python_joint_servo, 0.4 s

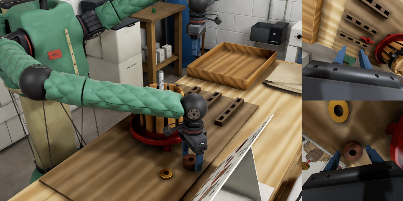R joints 97 18 -106 58 -77 81 -28, 1016 -88 898, 0 0 -100, -92 40 0, 78. L joints 128 51 -118 105 113 -87 68, 746 298 1113, 0 0 -100, 34 -94 0, 40. Torso joints 573. Camera 1528 -812 1629, -60 63 -49, 73 68 -3
right.servo_j([1.699, 0.306, -1.859, 1.014, -1.336, 1.416, -0.489])
right.gripper.move(0.078)
left.servo_j([2.235, 0.887, -2.051, 1.826, 1.969, -1.524, 1.178])
left.gripper.move(0.040)
torso.move(0.573)

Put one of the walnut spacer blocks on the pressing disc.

right.servo_j([1.696, 0.307, -1.859, 1.016, -1.337, 1.416, -0.488])
right.gripper.move(0.014)
